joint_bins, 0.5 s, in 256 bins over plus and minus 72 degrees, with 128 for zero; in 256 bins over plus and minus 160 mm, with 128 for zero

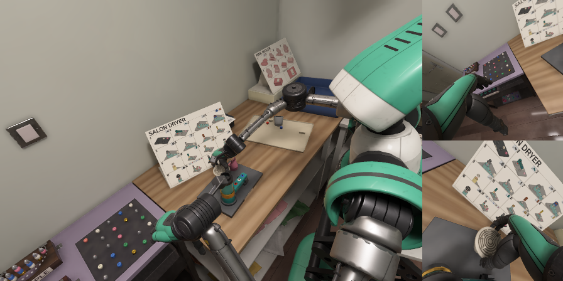R joints 101 14 -102 85 54 -81 99, 593 8 87, 0 0 -100, 94 -35 0, 75, tips 15 2 125, 24 91 126, 7 92 125, -10 43 56, -22 42 51. L joints 22 61 29 118 67 -101 12, 445 429 278, 0 0 -100, -100 0 0, 96, tips 15 12 123, 21 -106 124, 4 -106 125, -13 -107 122, -28 -104 102. Torso joints 186. Base. Camera 164 602 799, 49 -64 -59, -84 -52 -15

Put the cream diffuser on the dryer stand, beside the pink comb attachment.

127 131 128 131 126 130 131 159 128 128 128 128 128 128 128 128 128 128 128 128 128 128 128 128 128 128 128 128 128 128 255 128 128 128 128 128 128 128 128 128 128 128 128 128 128 128 128 128 128 128
